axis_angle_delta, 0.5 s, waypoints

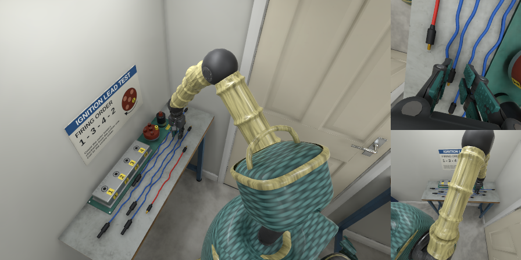R 759 -214 66, 0 0 -100, 90 44 0, 26. Base. Camera 31 272 1129, 49 -42 -76, -62 -78 3

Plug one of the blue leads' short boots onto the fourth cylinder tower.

position: 0.4 -1.3 -4.3; rotation: -0.45 0.89 -0.08 6.8
base: 0.0 0.0 0.0
